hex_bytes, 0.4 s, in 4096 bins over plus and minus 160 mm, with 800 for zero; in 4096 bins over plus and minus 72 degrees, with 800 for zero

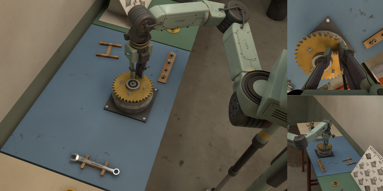R 37 798 728, 0 100 0, 85 0 53, 18. Base. Camera 903, 6 79 61, 100 -8 0

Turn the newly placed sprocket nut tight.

80480D8037FF802949F25800800800
